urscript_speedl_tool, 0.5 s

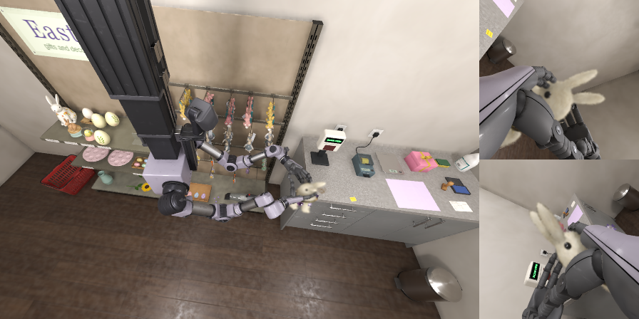R 376 891 512, 32 -10 94, 93 24 -29, 96, tips 14 -3 124, 30 143 97, 5 154 102, -20 146 96, -44 122 86. L 379 895 544, -10 -9 -99, -97 -23 12, 96, tips 15 12 123, 28 -120 114, 5 -126 122, -14 -87 124, -42 -114 94. Base. Camera 1194, 4 80 60, 100 -5 0

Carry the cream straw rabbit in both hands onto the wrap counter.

speedl(in_tool([0.000, 0.000, 0.000, 0.00, 0.00, 0.00]), a=5) # right
rq_move(0) # right
set_thumb([0.000, 0.004, 0.001]) # right
set_index([0.000, 0.000, 0.000]) # right
set_middle([0.000, 0.000, 0.000]) # right
set_ring([0.000, 0.000, 0.000]) # right
set_little([0.000, 0.000, 0.000]) # right
speedl(in_tool([0.000, 0.000, 0.000, 0.00, 0.00, 0.00]), a=5) # left
rq_move(0) # left
set_thumb([0.000, 0.000, 0.000]) # left
set_index([0.000, 0.000, 0.000]) # left
set_middle([0.000, 0.000, 0.000]) # left
set_ring([-0.003, -0.022, -0.013]) # left
set_little([0.000, 0.000, 0.000]) # left
set_base([0.047, -0.007, 0.008])
